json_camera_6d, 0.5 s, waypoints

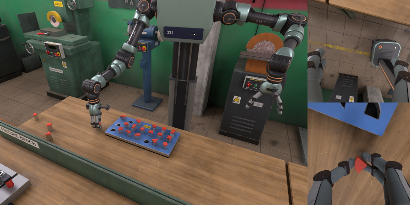R -313 121 1103, -1 84 54, -5 53 -84, 11, tips 0 -15 145, 12 13 146, -12 14 146. L 547 27 977, 0 85 53, -96 -15 23, 126, tips 0 75 145, 12 -74 147, -12 -74 147. Base. Camera 730, 0 -85 -53
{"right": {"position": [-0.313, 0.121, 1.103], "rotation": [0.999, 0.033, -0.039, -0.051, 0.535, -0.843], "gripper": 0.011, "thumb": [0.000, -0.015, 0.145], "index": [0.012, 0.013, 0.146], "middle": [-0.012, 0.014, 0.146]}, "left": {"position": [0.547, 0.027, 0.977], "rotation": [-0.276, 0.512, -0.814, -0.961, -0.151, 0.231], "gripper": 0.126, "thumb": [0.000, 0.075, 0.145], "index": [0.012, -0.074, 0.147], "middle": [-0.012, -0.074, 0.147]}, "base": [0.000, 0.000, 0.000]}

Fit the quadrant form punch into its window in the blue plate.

{"right": {"position": [-0.295, 0.069, 1.063], "rotation": [0.828, 0.307, -0.469, -0.561, 0.441, -0.701], "gripper": 0.000, "thumb": [0.000, -0.006, 0.142], "index": [0.012, 0.006, 0.144], "middle": [-0.012, 0.007, 0.144]}, "left": {"position": [0.547, 0.027, 0.977], "rotation": [-0.276, 0.511, -0.814, -0.961, -0.151, 0.230], "gripper": 0.126, "thumb": [0.000, 0.075, 0.145], "index": [0.012, -0.074, 0.147], "middle": [-0.012, -0.074, 0.147]}, "base": [0.000, 0.000, 0.000]}
